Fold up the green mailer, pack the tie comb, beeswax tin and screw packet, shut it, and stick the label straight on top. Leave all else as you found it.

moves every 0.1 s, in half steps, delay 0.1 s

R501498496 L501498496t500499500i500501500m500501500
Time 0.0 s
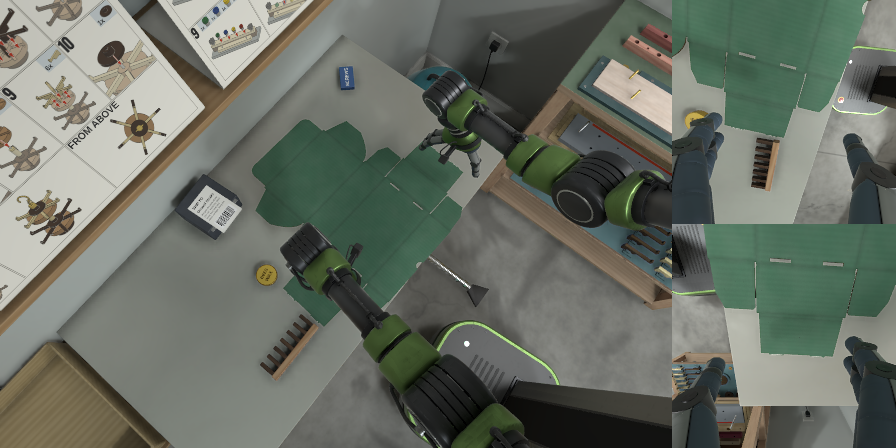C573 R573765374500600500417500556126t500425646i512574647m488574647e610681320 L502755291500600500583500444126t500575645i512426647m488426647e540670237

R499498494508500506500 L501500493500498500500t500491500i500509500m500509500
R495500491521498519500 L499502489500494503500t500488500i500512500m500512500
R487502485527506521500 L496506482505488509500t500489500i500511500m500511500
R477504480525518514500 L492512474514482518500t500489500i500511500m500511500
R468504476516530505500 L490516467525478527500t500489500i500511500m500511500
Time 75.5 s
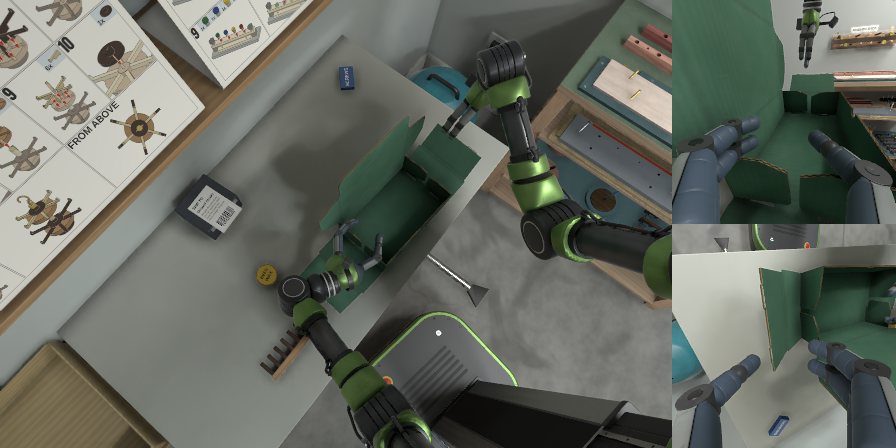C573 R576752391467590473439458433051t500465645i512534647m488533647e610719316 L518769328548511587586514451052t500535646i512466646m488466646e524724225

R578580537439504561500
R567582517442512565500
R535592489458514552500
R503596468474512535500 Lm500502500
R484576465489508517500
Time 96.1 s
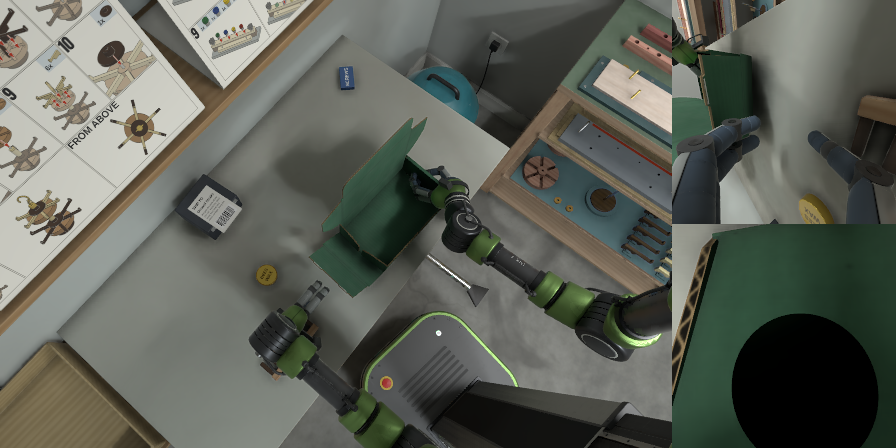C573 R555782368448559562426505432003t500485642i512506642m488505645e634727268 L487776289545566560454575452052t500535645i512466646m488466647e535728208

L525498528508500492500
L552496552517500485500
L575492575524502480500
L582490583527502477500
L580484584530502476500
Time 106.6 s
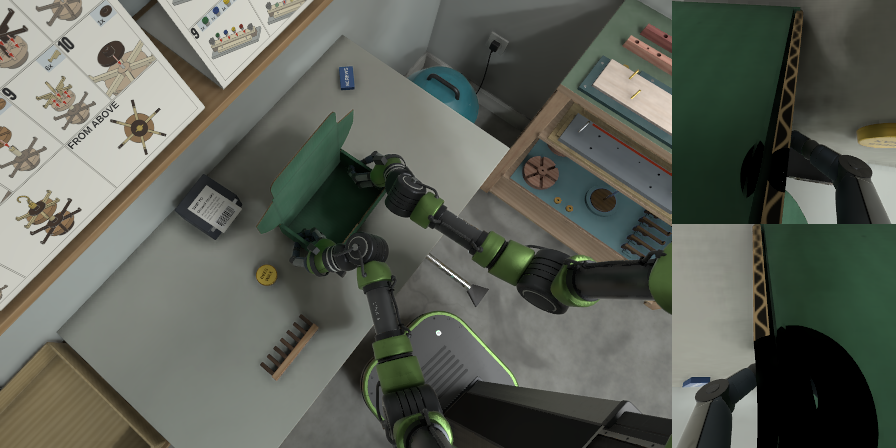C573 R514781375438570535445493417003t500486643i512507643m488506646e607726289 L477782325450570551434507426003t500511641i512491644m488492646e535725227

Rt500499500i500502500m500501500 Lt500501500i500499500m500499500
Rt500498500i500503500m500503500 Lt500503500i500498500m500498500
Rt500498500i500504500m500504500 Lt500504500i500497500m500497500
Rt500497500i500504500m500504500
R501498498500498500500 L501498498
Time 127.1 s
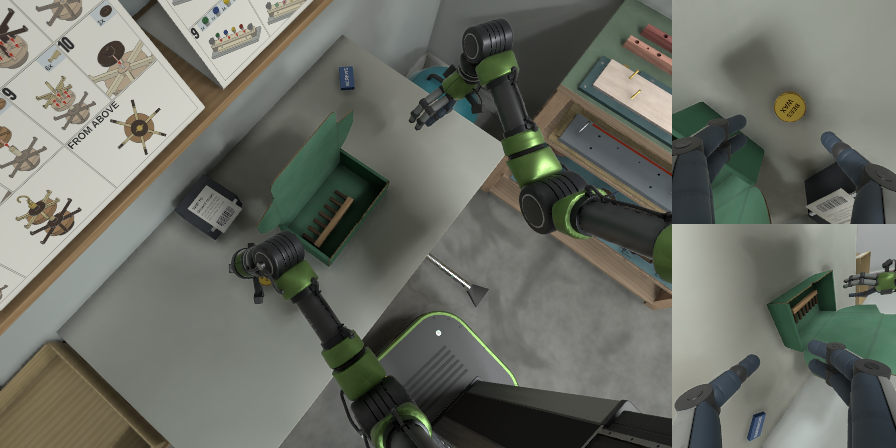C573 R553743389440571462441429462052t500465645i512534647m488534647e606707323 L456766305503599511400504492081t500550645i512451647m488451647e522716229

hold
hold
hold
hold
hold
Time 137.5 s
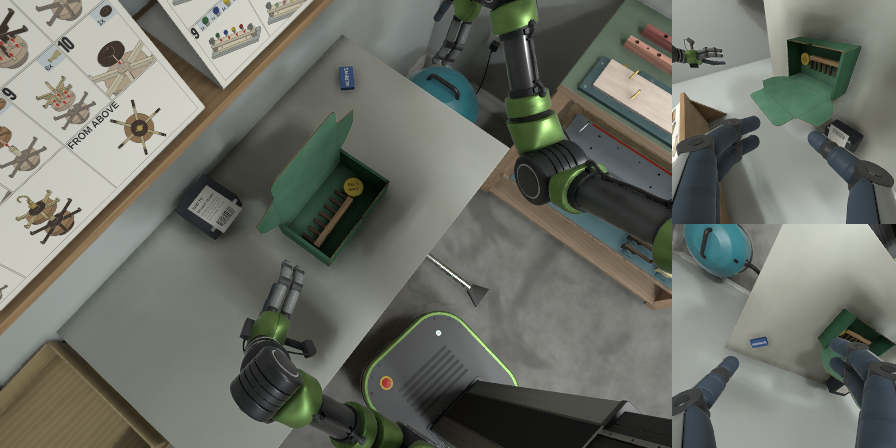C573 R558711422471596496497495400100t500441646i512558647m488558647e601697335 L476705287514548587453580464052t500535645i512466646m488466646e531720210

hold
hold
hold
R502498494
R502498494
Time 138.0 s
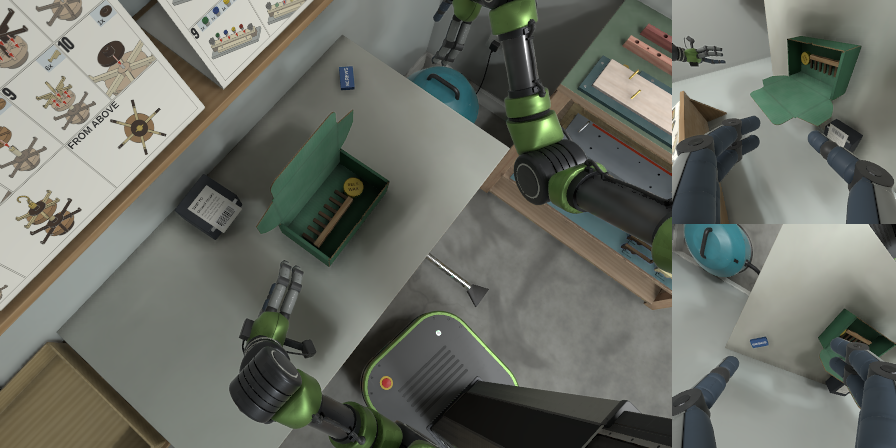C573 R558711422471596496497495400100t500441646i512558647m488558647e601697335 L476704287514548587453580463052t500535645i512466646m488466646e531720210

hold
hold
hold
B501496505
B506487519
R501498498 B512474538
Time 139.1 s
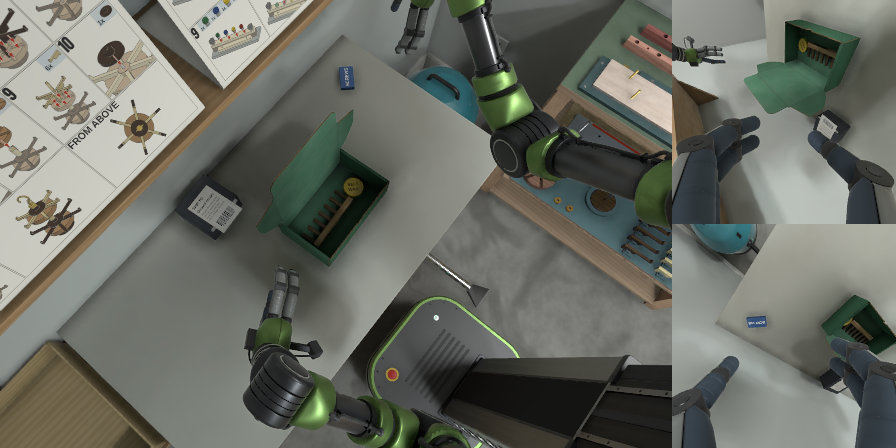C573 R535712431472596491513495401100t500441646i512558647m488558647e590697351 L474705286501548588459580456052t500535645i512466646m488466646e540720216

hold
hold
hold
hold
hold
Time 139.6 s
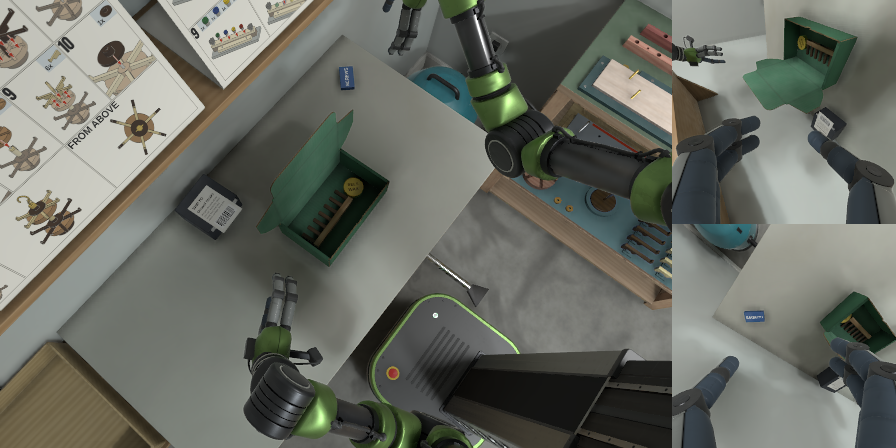C573 R532710428472596492514496401100t500441646i512558647m488558647e589698351 L474704282499547588460581456052t500535645i512466646m488466646e541720216

hold
hold
hold
hold
hold
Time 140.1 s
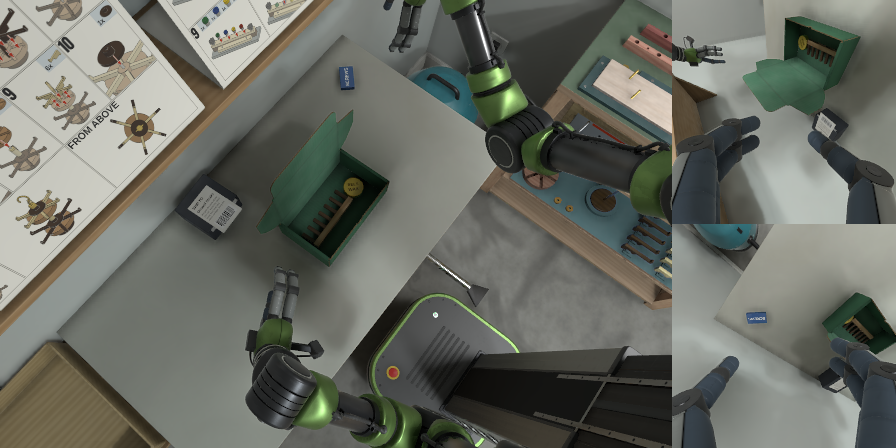C573 R533711430472596491514495401100t500441646i512558647m488558647e590698352 L474704284499548588460580456052t500535645i512466646m488466646e541720217

hold
hold
hold
R501502498 L501502498
R502510497e499512502 L502512497e497512501
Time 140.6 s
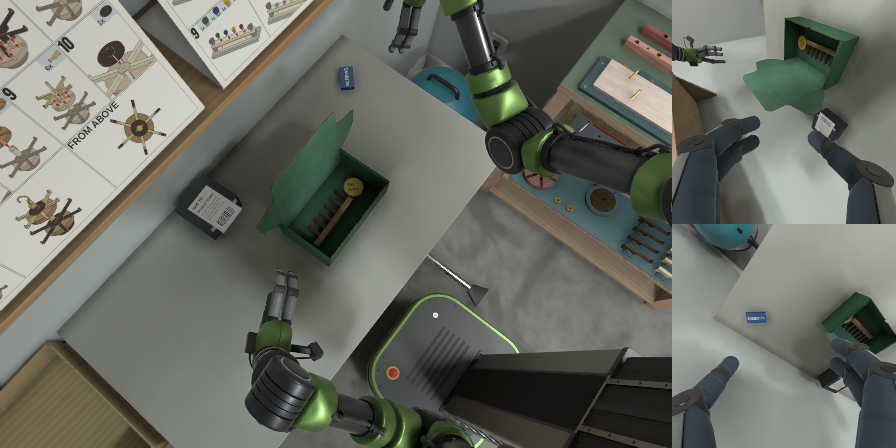C573 R533711430472596491514495401100t500441646i512558647m488558647e590698352 L474705284499548588460580456052t500535645i512466646m488466646e541720217

R502524497e499526502 L500526496e497526501
R502540497e499542502 L502542497e497544501
R501554498e500552500 L501554498e500554500
R501568498e501560498 L501568498e507558497
R501568498e501560498 L501568498e506560499
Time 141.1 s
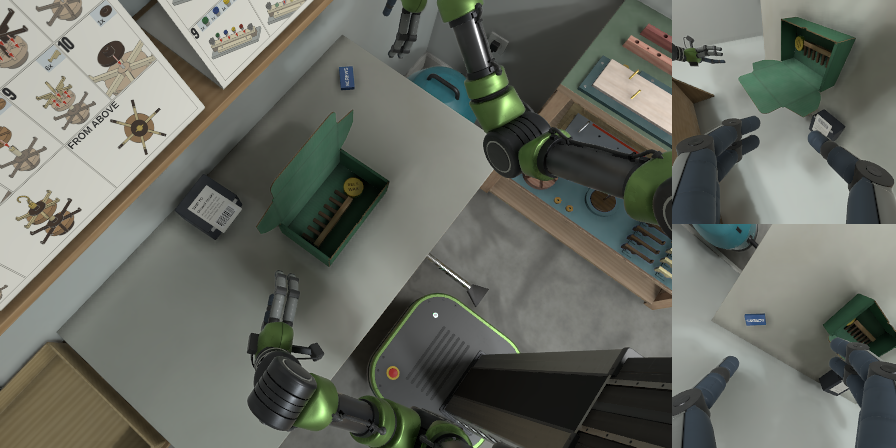C573 R533716430472596491514495401100t500441646i512558647m488558647e590703352 L474710284499548588460580456052t500535645i512466646m488466646e542725217

R502564497e500560500 L502564497e503560499
R502558497e499558502 L502560497e499560502
R502558497e499558502 L502558497e497560501
R501558498e499558502 L501560498e497560501
R501560498e499558502 L501560498e497560501
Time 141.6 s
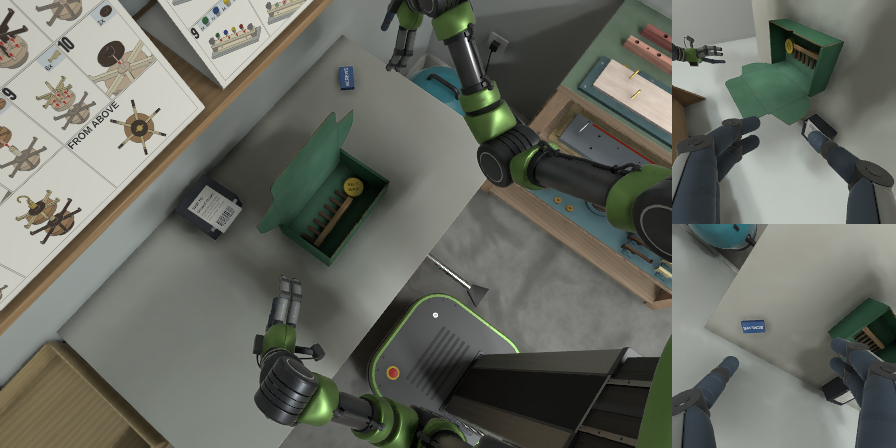C573 R533729430472596491514495401100t500441646i512558647m488558647e590714351 L474722284500548588460580456052t500535645i512466646m488466646e543737216

R501560498e499558502 L501560498e497560501
R501558498e499558502 L501560498e497560501
R502558497e499558502 L501558498e497560501
R502556497e499558502 L501556498e496560502
R499556497e499558502 L501556498e496560502
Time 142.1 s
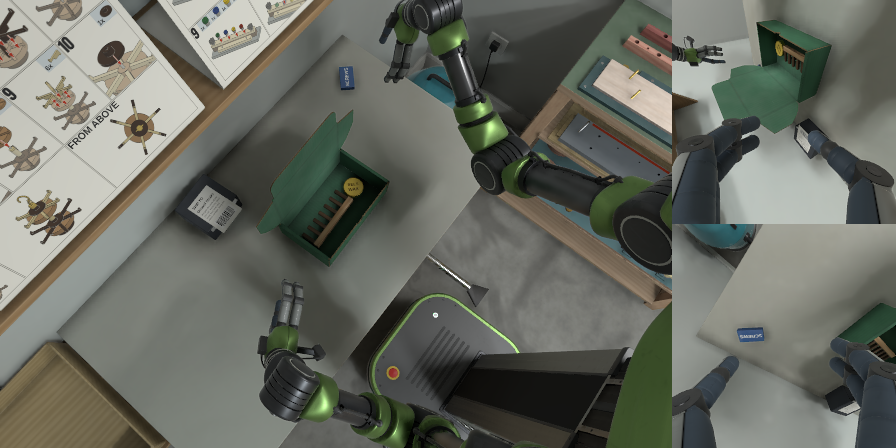C573 R533740430472596491514495401100t500441646i512558647m488558647e590726351 L474734284500548588460580456052t500535645i512466646m488466646e543748216

R499556497e499558502 L501556498e496560502
R499556497e499558502 L501558498e497560501
R501556498e499558502 L501558498e497560501
R501550498e498556503 L501552498e493560503
R501540498e497548505 L501540498e488554504
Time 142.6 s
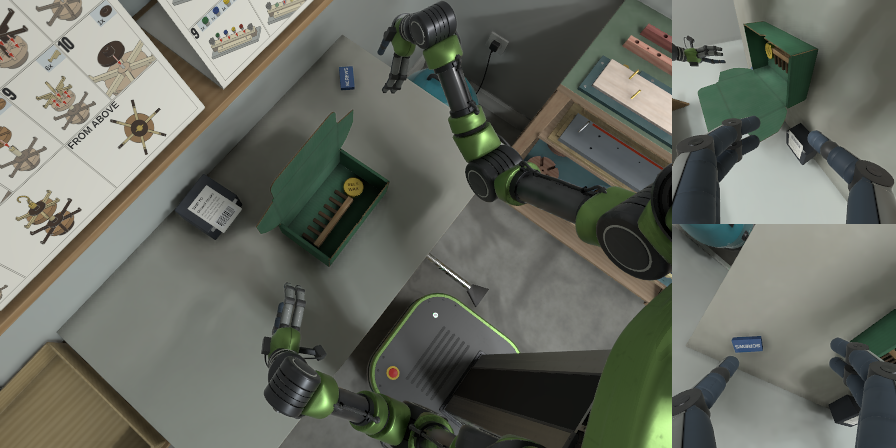C573 R533751430472596491514495401100t500441646i512558647m488558647e590737351 L474745284499548588460580456052t500535645i512466646m488466646e542759216

R501524498e497532505 L499524497e490536505
Le493520503
hold
L502502497
hold
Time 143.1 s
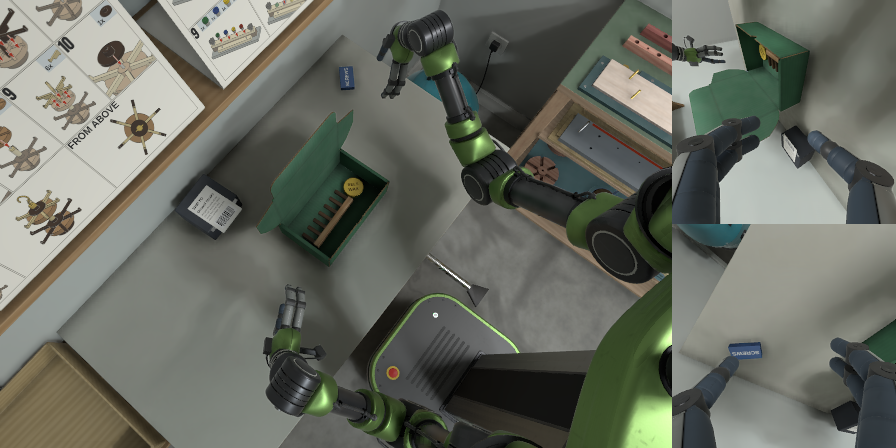C573 R533757430472596491514495401100t500441646i512558647m488558647e590743352 L474750284499548588460580456052t500535645i512466646m488466646e541766217

hold
hold
R470512524498500499500
R442524550497500498500
R413534573
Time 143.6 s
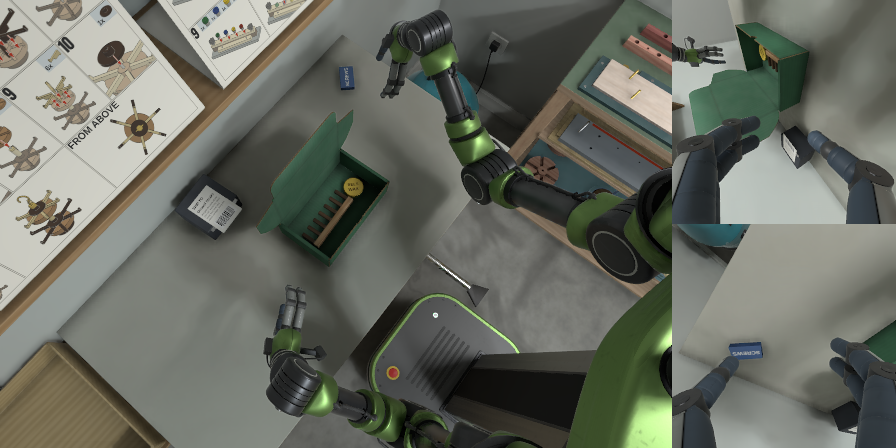C573 R531757431472596491514495401100t500441646i512558647m488558647e589743352 L474750284499548588460580456052t500535645i512466646m488466646e541766217

R402538582
R399538583502500501500
R403536578505502503500
R428526556
hold
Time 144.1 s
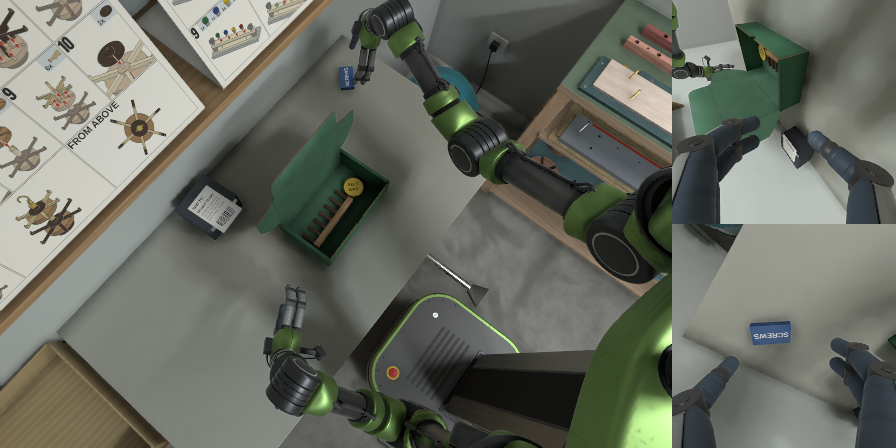C573 R513765447473596490514493401100t500441646i512558647m488558647e579727363 L474750284499548588460580456052t500535645i512466646m488466646e541766217

R482504513503500502500
hold
hold
hold
R499532494500504500500t500503500i500496500m500497500
R497564493500506500500t500504500m500496500
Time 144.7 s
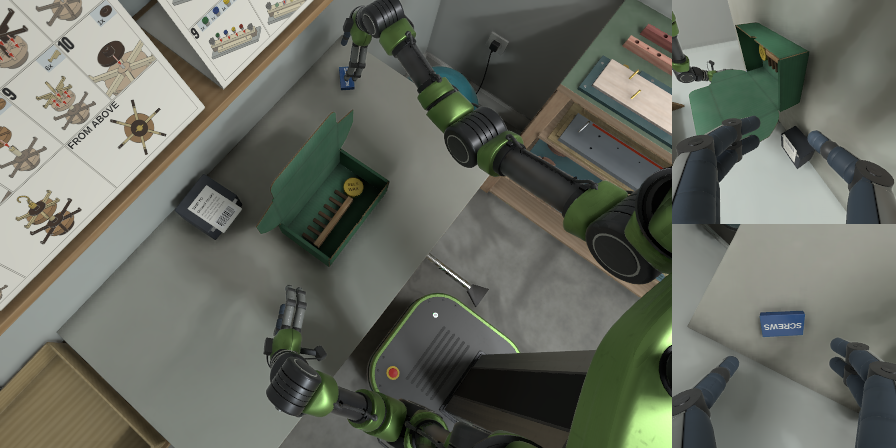C573 R509766450472596491514495401100t500441646i512558647m488558647e576721365 L474750284499548588460580456052t500535645i512466646m488466646e541766217

R497588493t500504500i500495500m500496500
R499588494t500504500i500495500m500496500
R500576496t500504500i500495500m500496500
R502560497t500504500i500495500m500496500
R502538497t500504500i500495500m500496500
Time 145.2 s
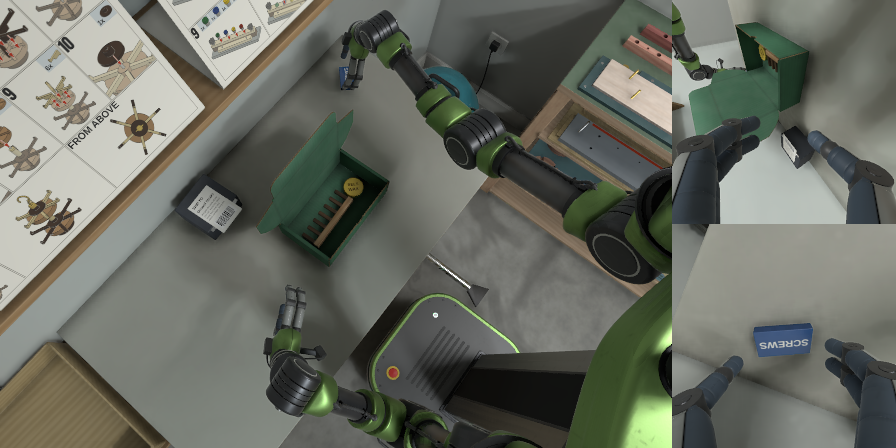C573 R509780449472596492512495401088t500447646i512551647m488552647e575721365 L474750284499548588460580456052t500535645i512466646m488466646e541766217

Rt500504500i500495500m500496500
Rt500504500i500495500m500496500
Rt500504500i500495500m500495500
Rt500505500i500495500m500495500
Rt500505500i500495500m500495500
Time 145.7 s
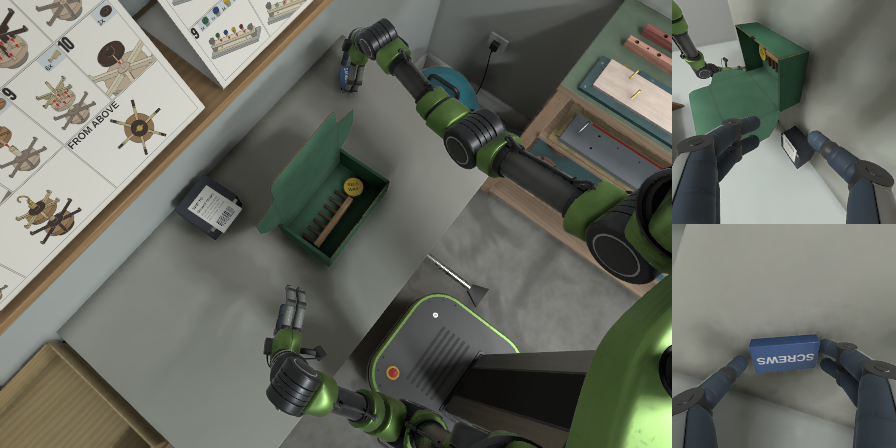C573 R509785449472596492512495401077t500452646i512544647m488547647e575721365 L474750284499548588460580456052t500535645i512466646m488466646e541766217

Rt500505500i500495500m500495500
Rt500505500i500495500m500495500
Rt500501500i500499500m500495500
Rm500495500
Rm500495500
Rt500507500i500495500
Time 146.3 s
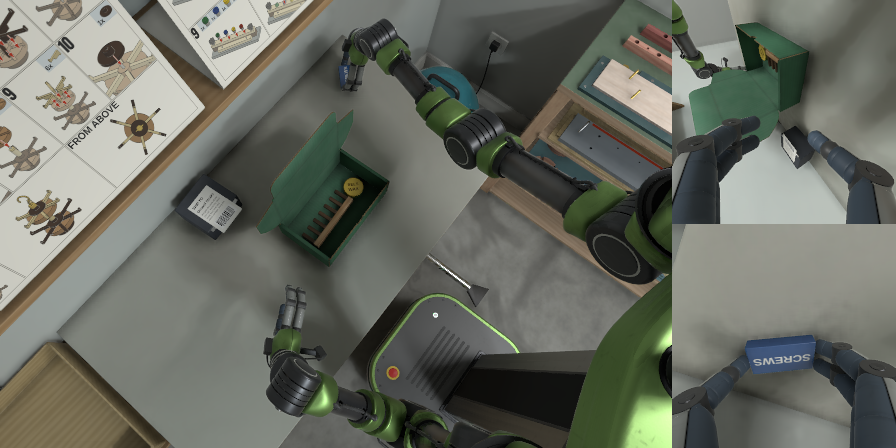C573 R509785449472596492512495401067t500455645i512540647m488539647e575721365 L474750284499548588460580456052t500535645i512466646m488466646e541766217

Rt500514499i500490499m500492499
Rt500519497i500486498m500488498
hold
Rt500518498i500485498m500486498
R500496496t500517498
R505476482504502500500
R508452465508504503500
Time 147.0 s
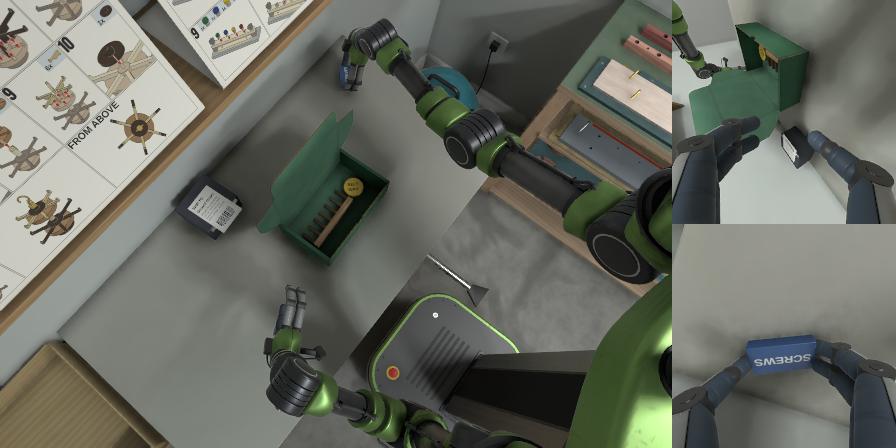C573 R509785449472596492512495401063t500458645i512539647m488538647e575721365 L474750284499548588460580456052t500535645i512466646m488466646e541766217

R517436437514506504500
R526436407517508506500i500482497m500492499
R536444381520510510500
R542448361517510514500
R546450347515512517500
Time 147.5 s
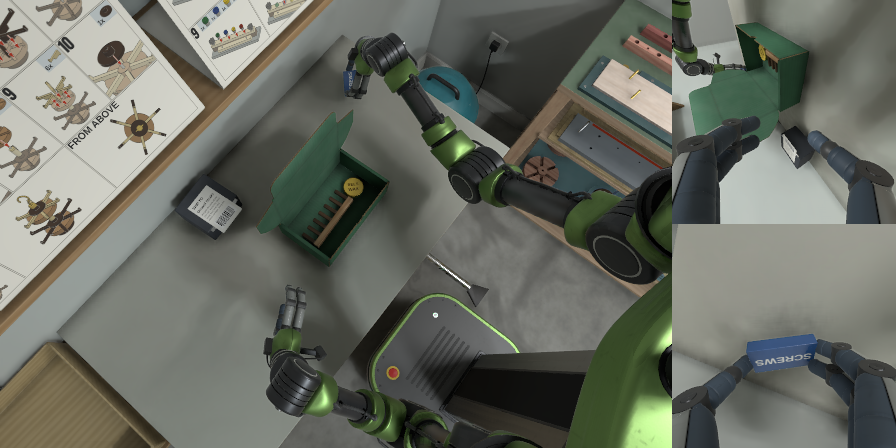C573 R512775436468595503507505400060t500459645i512540647m488534646e581739352 L474750284500548588460580456052t500535645i512466646m488466646e541766217

R548448340513512520500
R547446338511512524500
R547444338508512524500
R544442338504510527500
R540442338501510529500
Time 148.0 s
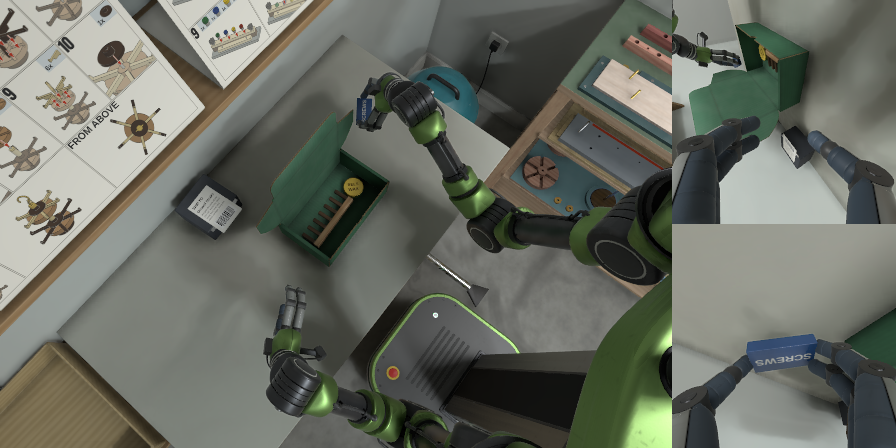C573 R520765407456589514498514401060t500459645i512540647m488534646e594758328 L474750284500548588460580456052t500535645i512466646m488466646e541766217

R531444337497510531500
R519450337491512532500
R499460338486514534500
R466484350476518527500
R429512369469524518500
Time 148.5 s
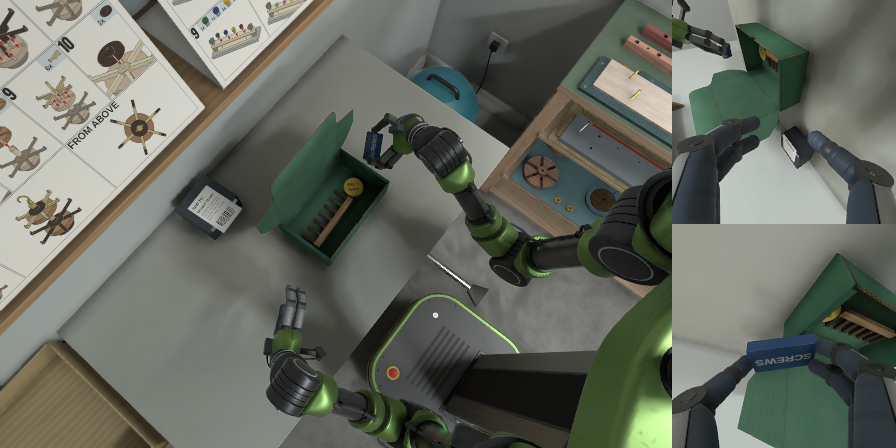C573 R524755376440579515487510401060t500459645i512540647m488534646e608765309 L474750284500548588460580456052t500535645i512466646m488466646e541766217

R395542397463530502500
R372560425465536485500
R357562442468544468500
R357556449474548455500
R374546452482550450500
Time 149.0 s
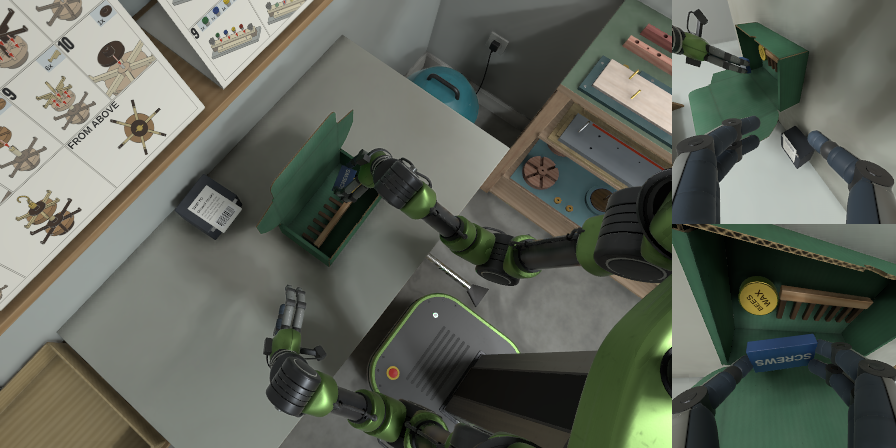C573 R503764359447584511465490407060t500459645i512540647m488534646e598763308 L474750284499548588460580456052t500535645i512466646m488466646e541766217

R402542456488544452500
R441550469494532465500
R471564482496518481500
R493578493496510491500
R499578497
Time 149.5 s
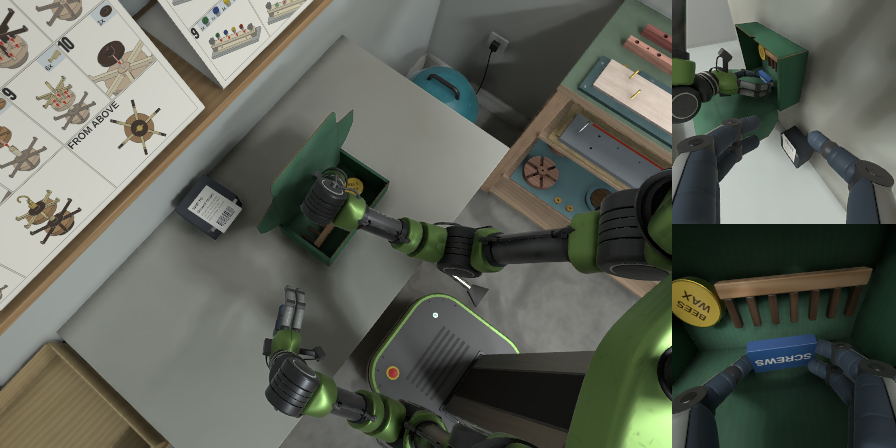C573 R488775353472595515442496418060t500459645i512540647m488534646e572752311 L474750283500548588460580456052t500535645i512466646m488466646e541766217

R503558499
R503534499498502499500
hold
R503510499
hold
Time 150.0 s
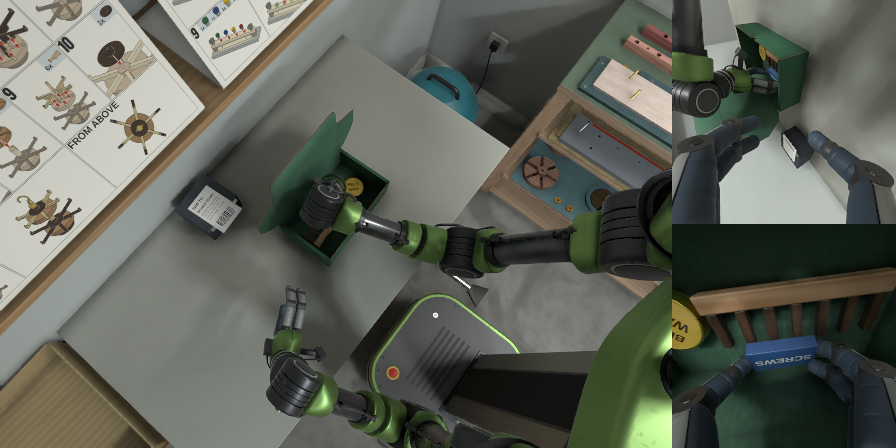C573 R488783353473595514440495420060t500459645i512539647m488533646e573753310 L474750283499548588460580456052t500535645i512466646m488466646e541766217

hold
R502500501500500500500
hold
hold
hold
R503498499500500500500
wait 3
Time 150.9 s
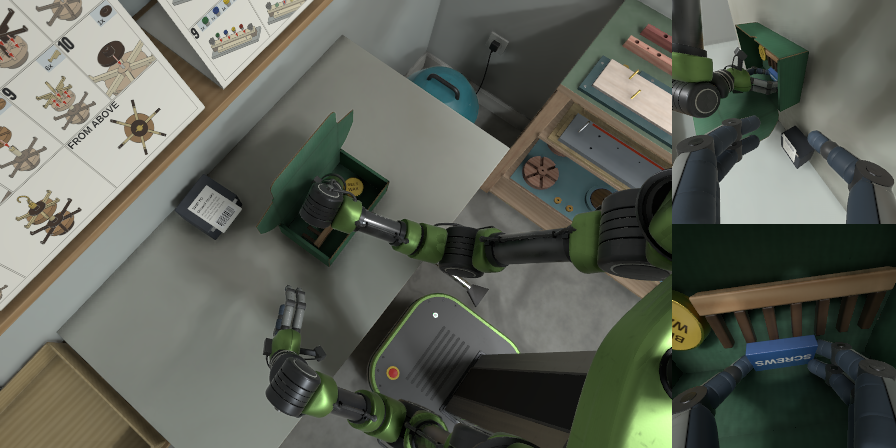C573 R488782353473595513440494420060t500459645i512539647m488533646e573753310 L474750283500548588460580456052t500535645i512466646m488466646e541766217

Rt500515498i500485498m500493499
Rt500507499i500493499m500497499
Rt500499500i500501500m500501500
Rt500498500i500501500m500502500
Rt500497500i500502500m500503500
Rt500497500i500503500m500505500
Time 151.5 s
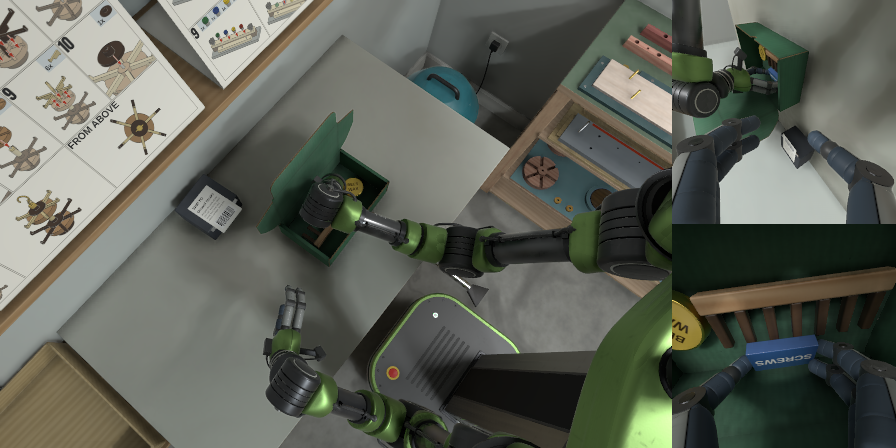C573 R488782353473595513440494420064t500457645i512541647m488534646e573753310 L474750283500548588460580456052t500535645i512466646m488466646e541766217

Rt500495500i500505500m500511500
Rt500497500i500503500m500509500
Rt500500501
hold
hold
